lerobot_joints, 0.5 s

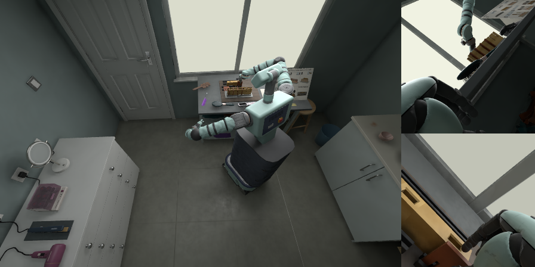R joints 105 63 -113 96 -147 69 -92, 624 -289 839, 7 -4 -100, 85 -52 8, 12, tips 12 22 105, 12 57 106, 5 36 62. L joints 43 71 -80 76 -137 -67 -134, 463 295 706, 35 -60 -71, -24 68 -69, 18, tips 13 -24 105, 18 -55 105, 3 -55 106. Torso joints 179. Base. Camera -398 812 1996, 49 -28 -82, -54 -84 -4
{"right_j1.pos": 104.9, "right_j2.pos": 62.5, "right_j3.pos": -112.6, "right_j4.pos": 96.2, "right_j5.pos": -146.6, "right_j6.pos": 69.4, "right_j7.pos": -91.8, "right_grip.pos": 15, "right_thumb_x.pos": 12.4, "right_thumb_y.pos": 21.8, "right_thumb_z.pos": 104.6, "right_index_x.pos": 12.4, "right_index_y.pos": 57.3, "right_index_z.pos": 105.6, "right_middle_x.pos": 5.4, "right_middle_y.pos": 36.3, "right_middle_z.pos": 62.1, "left_j1.pos": 43.0, "left_j2.pos": 71.2, "left_j3.pos": -80.0, "left_j4.pos": 76.2, "left_j5.pos": -137.0, "left_j6.pos": -67.1, "left_j7.pos": -134.3, "left_grip.pos": 23, "left_thumb_x.pos": 12.9, "left_thumb_y.pos": -23.9, "left_thumb_z.pos": 104.7, "left_index_x.pos": 17.5, "left_index_y.pos": -54.7, "left_index_z.pos": 105.4, "left_middle_x.pos": 2.9, "left_middle_y.pos": -54.8, "left_middle_z.pos": 105.7, "t1.pos": 179.3, "forward.pos": 0.0, "left.pos": 0.0, "turn_left.pos": 0.0}

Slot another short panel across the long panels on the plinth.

{"right_j1.pos": 104.6, "right_j2.pos": 62.4, "right_j3.pos": -112.6, "right_j4.pos": 96.1, "right_j5.pos": -146.8, "right_j6.pos": 69.3, "right_j7.pos": -91.5, "right_grip.pos": 5, "right_thumb_x.pos": 12.4, "right_thumb_y.pos": 26.8, "right_thumb_z.pos": 104.6, "right_index_x.pos": 12.9, "right_index_y.pos": 50.3, "right_index_z.pos": 105.7, "right_middle_x.pos": 5.3, "right_middle_y.pos": 35.5, "right_middle_z.pos": 61.9, "left_j1.pos": 43.0, "left_j2.pos": 71.2, "left_j3.pos": -80.0, "left_j4.pos": 76.2, "left_j5.pos": -137.0, "left_j6.pos": -67.1, "left_j7.pos": -134.3, "left_grip.pos": 23, "left_thumb_x.pos": 12.8, "left_thumb_y.pos": -24.2, "left_thumb_z.pos": 104.6, "left_index_x.pos": 17.6, "left_index_y.pos": -55.3, "left_index_z.pos": 105.2, "left_middle_x.pos": 2.9, "left_middle_y.pos": -54.7, "left_middle_z.pos": 105.7, "t1.pos": 179.3, "forward.pos": 0.0, "left.pos": -0.2, "turn_left.pos": 0.0}
